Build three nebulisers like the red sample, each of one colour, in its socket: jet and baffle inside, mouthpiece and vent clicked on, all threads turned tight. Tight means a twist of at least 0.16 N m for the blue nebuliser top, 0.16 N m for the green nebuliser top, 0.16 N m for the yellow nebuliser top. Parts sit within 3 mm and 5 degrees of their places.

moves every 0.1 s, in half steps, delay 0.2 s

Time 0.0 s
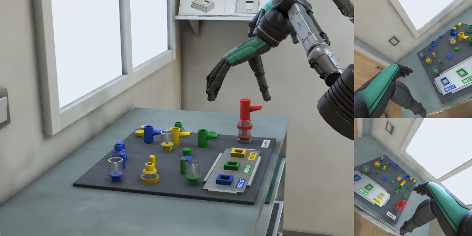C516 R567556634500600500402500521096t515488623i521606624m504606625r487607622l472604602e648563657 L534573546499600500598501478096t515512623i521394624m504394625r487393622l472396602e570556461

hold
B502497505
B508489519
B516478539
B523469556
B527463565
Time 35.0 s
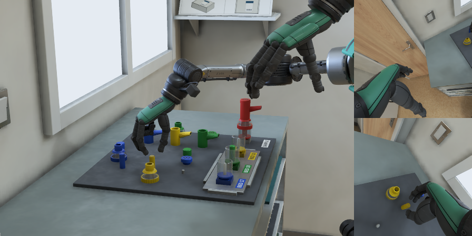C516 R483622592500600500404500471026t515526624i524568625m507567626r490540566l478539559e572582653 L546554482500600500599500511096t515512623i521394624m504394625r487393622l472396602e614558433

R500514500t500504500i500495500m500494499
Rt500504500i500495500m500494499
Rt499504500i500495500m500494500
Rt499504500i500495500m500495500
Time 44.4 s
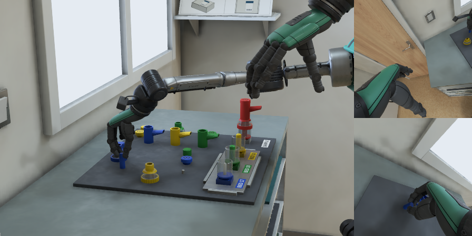C516 R462625598500600500419500558007t515536625i524558625m506557626r490540561l479540555e559578621 L546554482500600500599500511096t515512623i521394624m504394625r487393622l472396602e614557433

R502470500
R517444492500494500500i499496499m500495498r500501498l500501498
R549428477500480500500
R578422464500468500500
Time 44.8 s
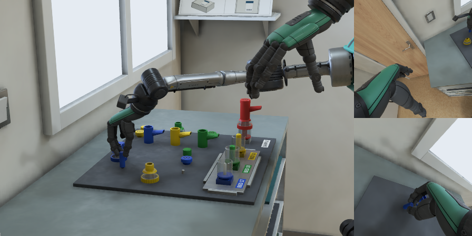C516 R462621598500600500419500558007t515536625i524558625m506557626r490540559l479540553e559576623 L546554482500600500599500511096t515512623i521394624m504394625r487393622l472396602e614557433

R591422459500464498500t500511497m500494498r500501499l500501499
R597432454498460498500t500512496i499494498m500493497
R602448451498458498500t500513496r500501499
R608468447500456498500r499502499
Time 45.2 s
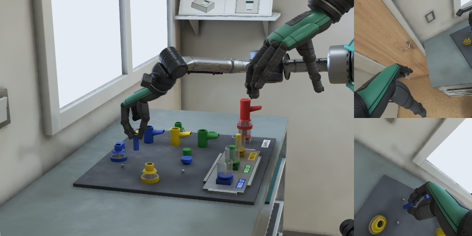C516 R477606591499600500408499540007t515536625i524558626m507558626r490541557l478541551e564574639 L546554483500600500599500511096t515512623i521394624m504394625r487393622l472396602e614557433

R612482446500454498500
R614496446500452498500e526516543
R614504446498452498500
R612510446498454498500
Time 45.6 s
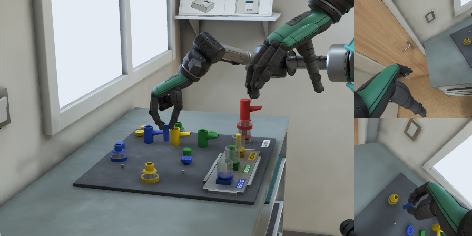C516 R498600580499600500401499511006t516536625i524558625m507558626r490543556l478542551e569575649 L546554482500600500599500511096t515512623i521394624m504394625r487393622l472396602e614558433

R610510447500456498500
R595512454500460496500
R572510463500470498500
R545508479498482498500
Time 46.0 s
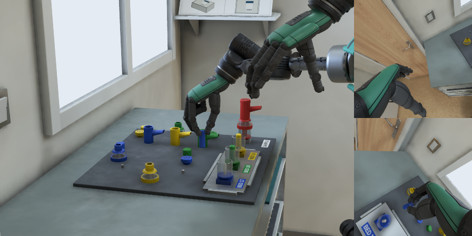C516 R520602570499600501402499480006t516536625i524558625m507558626r490543556l478542551e573577654 L546554482500600500599500511096t515512623i521394624m504394625r487393622l472396602e614558433

Rt499509497i499496498m499494497
R504502498500496498500i499495498
Ri499496499
Rm500495498
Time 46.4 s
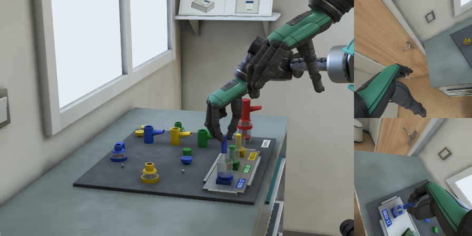C516 R528604567499600500405499469007t515536625i524558625m506557626r490543556l478542551e573578655 L546554482500600500599500511096t515512623i521394624m504394625r487393622l472396602e614558433

hold
R502498500
R502506500
R506522501502500504500
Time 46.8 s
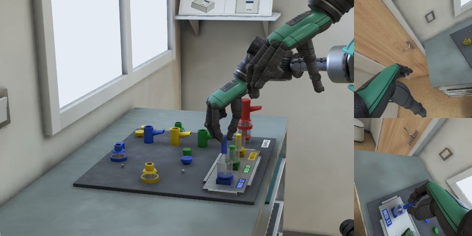C516 R528604567500600500405500468007t515536625i524558626m507558626r490543556l478542551e573578655 L546554482500600500599500511096t515512623i521394624m504394625r487393622l472396602e614558433

R506534501504500504500
R504534500
R502532500
R502530500
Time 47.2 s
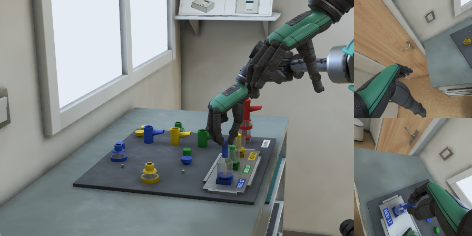C516 R529608567498600502405498468007t515536625i524558626m507558626r490543556l478542551e574580655 L546554482500600500599500511096t515512623i521394624m504394625r487393622l472396602e614558433

R500528500
R500528500
R500522500
hold
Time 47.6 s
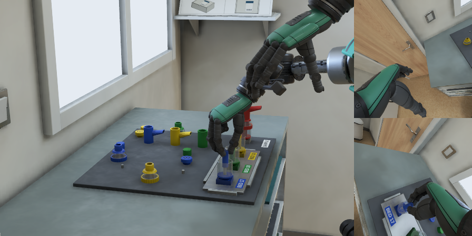C516 R529615567498600502405499468007t515536625i524558626m507558626r490543556l478542551e575582656 L546554482500600500599500511096t515512623i521394624m504394625r487393622l472396602e614558433

hold
hold
Rt500505499i500498499m500497499
R500498500t499500500i500499500m500499500
Rt500499500i500501500m500501500
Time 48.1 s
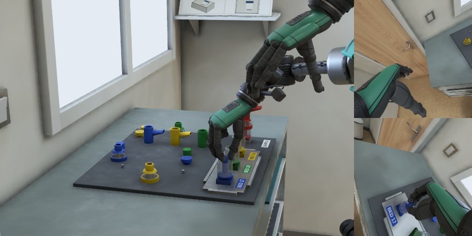C516 R529616567498600502405499468007t515536625i524558626m507558626r490543556l478542551e575583656 L546554482500600500599500511096t515512623i521394624m504394625r487393622l472396602e614558433

R500498500t500499500i500502500m500502500
Rt500498500i500503500m500503500
Rt500498500i500503500m500503500
Rt500494499i500506500m500507499r500498504l500499503
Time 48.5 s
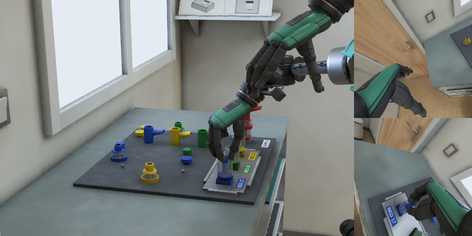C516 R529616567498600502405499468011t515534625i524560626m507560626r490543556l478542551e575583656 L546554482500600500599500511096t515512623i521394624m504394625r487393622l472396602e614558433

Ri500504500m500505499r500499503
Rt500497500r500498507l501498506
Rt500499500r500500504
R500492500t500496500i500505500m500504500r500500504l500500503
